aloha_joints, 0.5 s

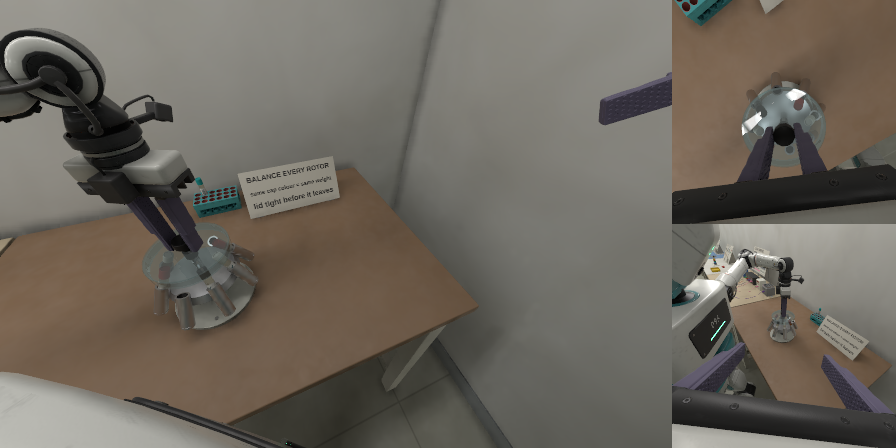R joints 80 61 -32 99 -41 92 -27, 370 -179 415, -4 87 -48, 100 0 -8, 128. L joints -21 106 35 122 -70 93 -129, 340 354 174, 0 -1 -100, 19 -98 1, 33. Torso joints 360. Base. Camera 150 21 474, 70 18 -69, 25 -97 0
[-0.362, 1.853, 0.612, 2.134, -1.219, 1.617, -2.245, 0.26, 1.394, 1.062, -0.563, 1.730, -0.712, 1.610, -0.475, 1.00, 0.360, 0.000, 0.000, 0.000]

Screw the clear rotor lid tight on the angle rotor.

[-0.365, 1.863, 0.612, 2.136, -1.219, 1.615, -2.257, 0.34, 1.393, 1.062, -0.563, 1.730, -0.712, 1.609, -0.475, 1.00, 0.360, 0.000, 0.000, 0.000]
